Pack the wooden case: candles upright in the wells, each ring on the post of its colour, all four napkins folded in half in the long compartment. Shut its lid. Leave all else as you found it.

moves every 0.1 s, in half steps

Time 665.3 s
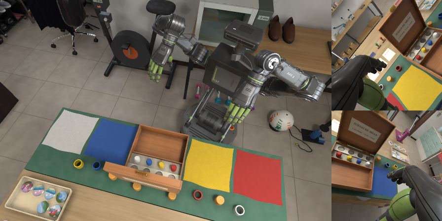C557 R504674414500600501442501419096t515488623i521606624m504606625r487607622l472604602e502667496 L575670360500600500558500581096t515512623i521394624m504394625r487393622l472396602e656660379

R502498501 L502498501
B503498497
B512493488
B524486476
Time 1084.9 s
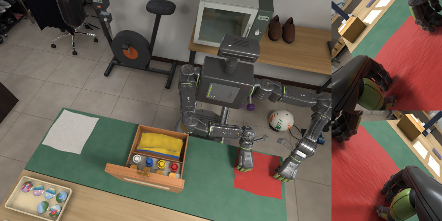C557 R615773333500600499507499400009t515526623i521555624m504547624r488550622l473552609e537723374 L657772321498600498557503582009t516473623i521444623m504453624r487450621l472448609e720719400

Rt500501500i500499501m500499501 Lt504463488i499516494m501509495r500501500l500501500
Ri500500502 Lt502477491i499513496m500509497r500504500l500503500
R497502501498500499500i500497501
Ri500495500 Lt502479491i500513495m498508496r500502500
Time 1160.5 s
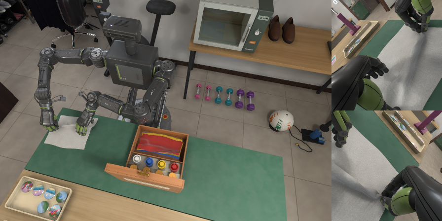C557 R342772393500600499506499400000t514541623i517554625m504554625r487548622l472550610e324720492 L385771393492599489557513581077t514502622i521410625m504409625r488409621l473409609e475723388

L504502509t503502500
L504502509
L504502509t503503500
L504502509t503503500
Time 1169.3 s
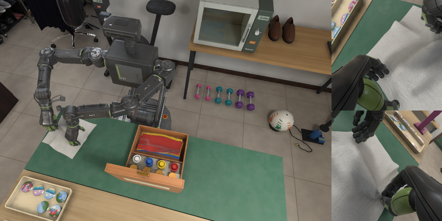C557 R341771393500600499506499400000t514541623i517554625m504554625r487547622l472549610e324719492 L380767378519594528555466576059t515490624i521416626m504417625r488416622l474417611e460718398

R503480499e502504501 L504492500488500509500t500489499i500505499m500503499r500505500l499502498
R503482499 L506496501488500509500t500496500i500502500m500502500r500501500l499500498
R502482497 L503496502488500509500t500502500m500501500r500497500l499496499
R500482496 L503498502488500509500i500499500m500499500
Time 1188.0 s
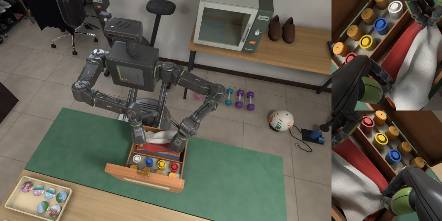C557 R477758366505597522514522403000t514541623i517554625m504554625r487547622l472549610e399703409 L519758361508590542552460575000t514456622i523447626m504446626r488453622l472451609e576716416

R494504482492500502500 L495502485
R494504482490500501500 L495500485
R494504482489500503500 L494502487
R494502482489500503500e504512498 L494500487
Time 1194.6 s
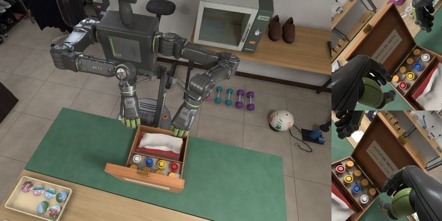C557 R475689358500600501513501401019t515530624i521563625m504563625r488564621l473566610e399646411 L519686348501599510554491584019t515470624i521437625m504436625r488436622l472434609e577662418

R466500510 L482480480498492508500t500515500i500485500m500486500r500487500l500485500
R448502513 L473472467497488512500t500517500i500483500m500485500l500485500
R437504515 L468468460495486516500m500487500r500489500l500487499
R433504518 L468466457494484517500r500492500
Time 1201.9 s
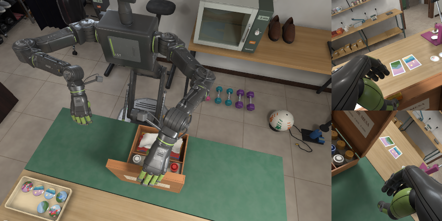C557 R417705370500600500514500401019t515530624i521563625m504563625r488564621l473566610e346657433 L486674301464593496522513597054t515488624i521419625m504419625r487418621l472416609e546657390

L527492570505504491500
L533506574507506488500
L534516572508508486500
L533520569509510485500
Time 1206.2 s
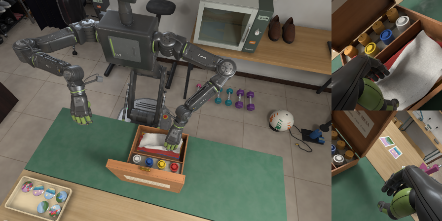C557 R417705370500600500514500401019t515530624i521563625m504563625r488564621l473566610e346658433 L512760365494598516539487591054t515488624i521419625m504419625r487418621l472416609e579676422

L501524503
L501520503
L496514502
L496508502
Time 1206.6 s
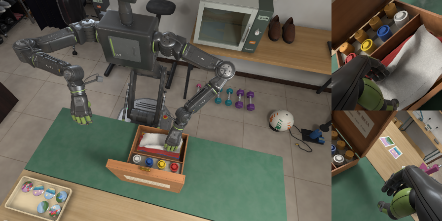C557 R417705370500600500514500401019t515530624i521563625m504563625r488564621l473566610e346658433 L512764366493598516539487591054t515488624i521419625m504419625r487418621l472416609e578677421

L499502502
hold
hold
L499500502
L499504502
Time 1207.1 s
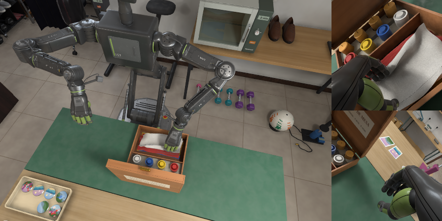C557 R417705370500600500514500401019t515530624i521563625m504563625r488564621l473566610e346658433 L512765365493598516539487591054t515488624i521419625m504419625r487418621l472416609e578678421

L499504502
L499502502
hold
L498500503
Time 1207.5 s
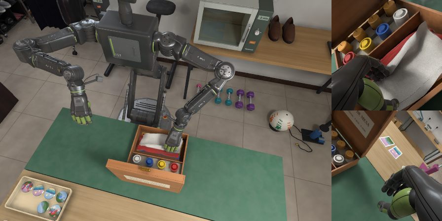C557 R417705370500600500514500401019t515530624i521563625m504563625r488564621l473566610e346658433 L512766365493598516539487591054t515488624i521419625m504419625r487418621l472416609e578678420

hold
hold
L498498499
hold
L498498496
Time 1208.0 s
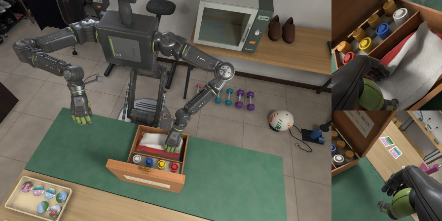C557 R417705370500600500514500401019t515530624i521563625m504563625r488564621l473566610e346658433 L512766365493598516539487591054t515488624i521419625m504419625r487418621l472416609e578678420

L497496493
L496496491
L496498491
L496498491
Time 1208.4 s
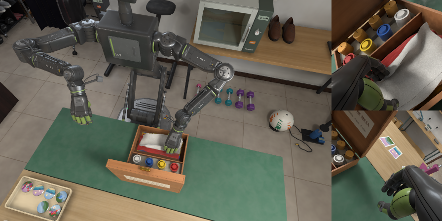C557 R417705370500600500514500401019t515530624i521563625m504563625r488564621l473566610e346658433 L511766363493598516539487591054t515488624i521419625m504419625r487418621l472416609e577679419

L496496491
L496496491
L497498493
hold
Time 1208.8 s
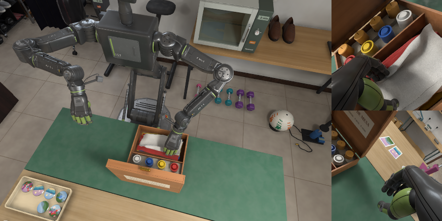C557 R417705370500600500514500401019t515530624i521563625m504563625r488564621l473566610e346658433 L511766361493598516539487591054t515488624i521419625m504419625r487418621l472416609e576679417

L497498501
hold
hold
L499492502
L499484502
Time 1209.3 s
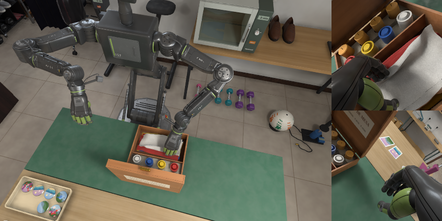C557 R417705370500600500514500401019t515530624i521563625m504563625r488564621l473566610e346658433 L511765360493598516539487591054t515488624i521419625m504419625r487418621l472416609e576679417

L499474502
L500466504
L499452502
L498440499
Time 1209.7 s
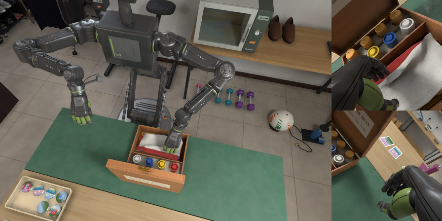C557 R417705370500600500514500401019t515530624i521563625m504563625r488564621l473566610e346658433 L511757360493598516539488591054t515488624i521419625m504419625r487418621l472416609e578677419

L497432498
L496424495
L495420490
L492418486
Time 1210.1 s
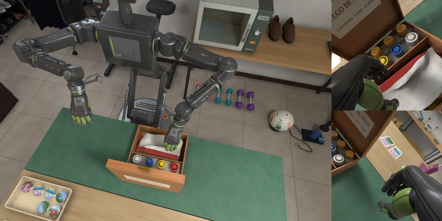C557 R417705370500600500514500401019t515530624i521563625m504563625r488564621l473566610e346658433 L510741358494598516539488591054t515488624i521419625m504419625r487418621l472416609e579673422

L493422484
L492428486
L493444489
L495458492
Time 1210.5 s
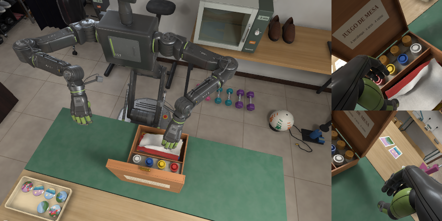C557 R417705370500600500514500401019t515530624i521563625m504563625r488564621l473566610e346658433 L509728355494598516539487591054t515488624i521419625m504419625r487418621l472416609e579671421

L498476496
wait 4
L498498503
hold
L498498503
hold
hold
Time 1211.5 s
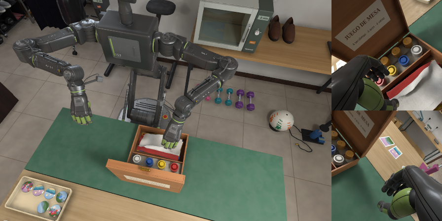C557 R417705370500600500514500401019t515530624i521563625m504563625r488564621l473566610e346658433 L509726355494598516539487591054t515488624i521419625m504419625r487418621l472416609e579670420

L495474492498498503500e499490495
L491450480496496507500
L485428470492494509500
L484418465491494511500
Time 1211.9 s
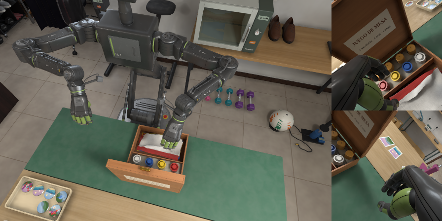C557 R417705370500600500514500401019t515530624i521563625m504563625r488564621l473566610e346657433 L507718350489599513537492593054t515488624i521419625m504419625r487418621l472416609e578668419

L482410464491494511500
L482410464493494512500
L482410464493494512500
L483414462491494511500e481476477
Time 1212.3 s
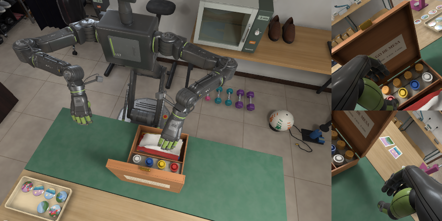C557 R417705370500600500514500401019t515530624i521563625m504563625r488564621l473566610e346657433 L503699341480598507533500595054t515488624i521419625m504419625r487418621l472416609e575666414

L479418457490494513500
L474424454492494514500
L468430445492492514500
L464438440490492513500
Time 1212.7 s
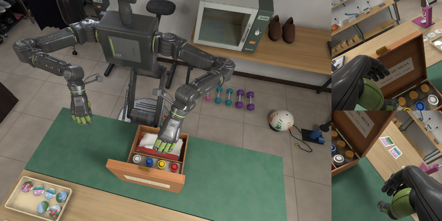C557 R417705370500600500514500401019t515530624i521563625m504563625r488564621l473566610e346658433 L498683330470595500527509596054t515488624i521419625m504419625r487418621l472416609e569661408

L461442437491494511500
L462448435491494511500
L464468429493494508500
L466490425e438488455
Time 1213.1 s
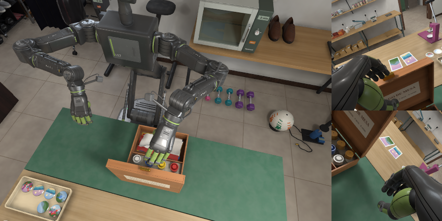C557 R417705370500600500514500401019t515530624i521563625m504563625r488564621l473566610e346658433 L490673315463593493522516596054t515488624i521419625m504419625r487418621l472416609e558658398

L474510435
L482520452497500501500
L491528476
L499532495
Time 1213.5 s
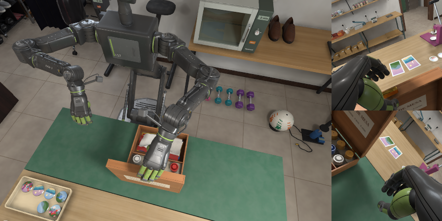C557 R417705370500600500514500401019t515530624i521563625m504563625r488564621l473566610e346658433 L485676304463593493522517596054t515488624i521419625m504419625r487418621l472416609e550658392

L501532505
L501532505
L500528504
L498524503
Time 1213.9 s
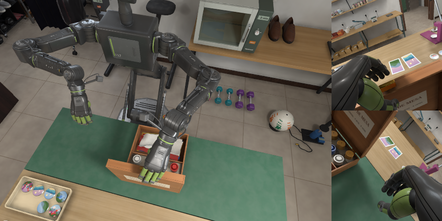C557 R417705370500600500514500401019t515530624i521563625m504563625r488564621l473566610e346658433 L486684304463592492522517596054t515488624i521419625m504419625r487418621l472416609e552662393

L499514509
L501504514499500502500
L504498521496500502500
L505496526495500501500
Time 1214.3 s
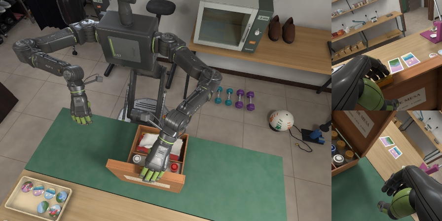C557 R417705370500600500514500401019t515530624i521563625m504563625r488564621l473566610e346658433 L486686306462592491522519596054t515488624i521419625m504418625r487418621l472416609e554663394

L506496532495500501500
L507498539493500503500e532498524
L509500543491500504500
L510502548491500504500
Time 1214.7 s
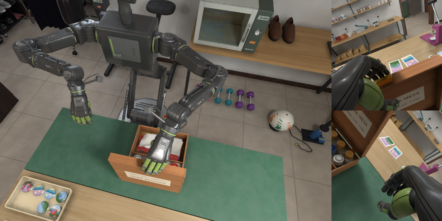C557 R417705370500600500514500401019t515530624i521563625m504563625r488564621l473566610e346658433 L488686313460591485521525595055t515488624i521418625m504418625r487418621l472416609e562664400

L511504551491502504500i500501500
L510506553490502505500
L511508556488500504500
L511512558488500504500
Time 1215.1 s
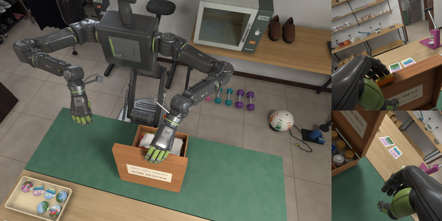C557 R417705370500600500514500401019t515530624i521563625m504563625r488564621l473566610e346658433 L490687322457588479521532593054t515488624i521418625m504418625r487418621l472416609e571666409

L511514558488502504500
L511516558488502504500
L511518558488502504500
L511524558487502506500
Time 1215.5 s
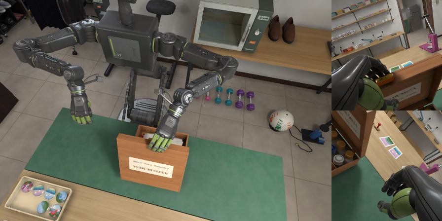C557 R417705370500600500514500401019t515530624i521563625m504563625r488564621l473566610e346658433 L493691335454584470520542588054t515488624i521419625m504419625r487418621l472416609e579669421

L511528558487502506500
L511528558487502506500
L511530556487500506500
L510534553486500503500
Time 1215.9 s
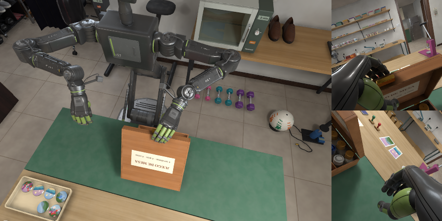C557 R417705370500600500514500401019t515530624i521563625m504563625r488564621l473566610e346658433 L496698347450578462518552583054t515488624i521419625m504419625r487418621l472416609e585670433

L509536550486502503500
L509536547487502506500
L508538545487502506500
L509538543488502504500
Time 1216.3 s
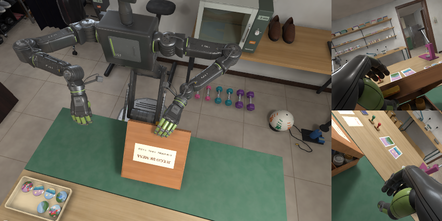C557 R417705370500600500514500401019t515530624i521563625m504563625r488564621l473566610e346658433 L498706357447572456517560578054t515488624i521419625m504419625r487418621l472416609e587669442

L510540541486502503500
L508544540485502505500
Re501500498 L507546539485502505500e502510508
L505546534488502504500
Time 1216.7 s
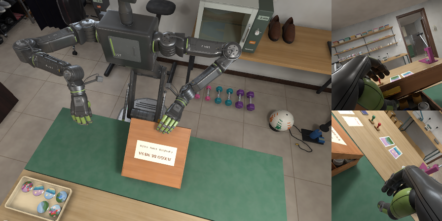C557 R417705370500600500514500401019t515530624i521563625m504563625r488564621l473566610e346658433 L500716365444566449516568571054t515488624i521419625m504419625r487418621l472416609e588669445

L505542531488502504500
L504544528488502504500
L503542525489502503500
L503540523489502503500
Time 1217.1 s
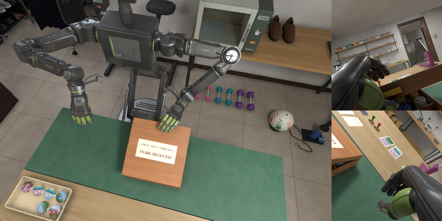C557 R417705370500600500514500401019t515530624i521563625m504563625r488564621l473566610e346658433 L501725371442559445514575565055t515488624i521419625m504419625r487418621l472416609e587671441

L502538520489502503500
L501536517492502502500t500498500
L501532514492502502500
L502528513492502502500
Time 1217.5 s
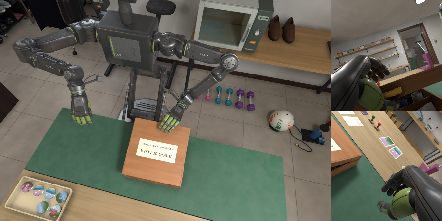C557 R417705370500600500514500401019t515530624i521563625m504563625r488564621l473566610e346658433 L502733374439554441513579559054t515488624i521419625m504419625r487418621l472416609e585675434

L501522510
L500516507497500501500
L499510506497500501500
hold
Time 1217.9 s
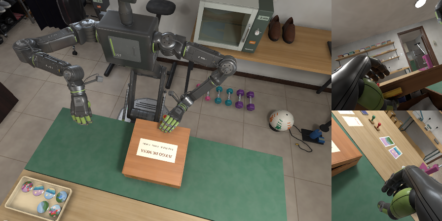C557 R417705370500600500514500401019t515530624i521563625m504563625r488564621l473566610e346658433 L502738376439551440513581557054t515488624i521419625m504419625r487418621l472416609e583678431

hold
L499496502
hold
L500500504
L500506507498500499500
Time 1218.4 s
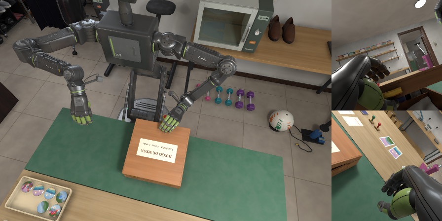C557 R417705370500600500514500401019t515530624i521563625m504563625r488564621l473566610e346658433 L502738376439551440513581557054t515488624i521419625m504419625r487418621l472416609e583678431

L501512510497500501500
L500514512t500498499e496514495
L501516514
L504518516498500499500
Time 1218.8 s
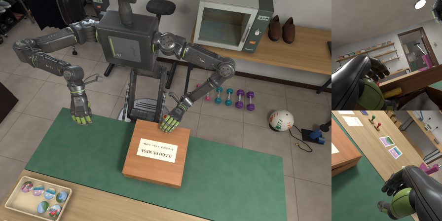C557 R417705370500600500514500401019t515530624i521563625m504563625r488564621l473566610e346658433 L503742378438550439512582556053t515487624i521419625m504419625r487418621l472416609e582680429

L502518515497500501500
L501516517497500501500
L502514515e497514501
L502512515498500499500t501499501
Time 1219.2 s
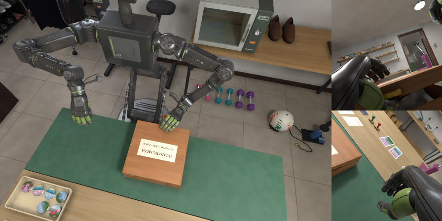C557 R417705370500600500514500401019t515530624i521563625m504563625r488564621l473566610e346658433 L504746381438549439512583554054t515487624i521419625m504419625r487418621l472416609e581683428

L502512513497500501500
L500512512
L499510509
L500508507498500499500
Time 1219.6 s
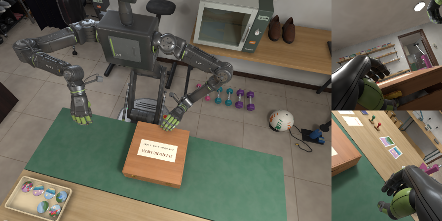C557 R417705370500600500514500401019t515530624i521563625m504563625r488564621l473566610e346658433 L504749383438548438512584553054t515487625i521419625m504419625r487418621l472416609e580686427

L500508507
L500508507
L500508507
L499508506497500501500
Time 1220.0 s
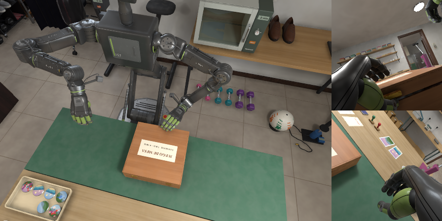C557 R417705370500600500514500401019t515530624i521563625m504563625r488564621l473566610e346658433 L504751384438548438512584552054t515487625i521419625m504419625r487418621l472416609e579688426

L499506506
L500504507t501499500
L502502513
L502502515t500500499
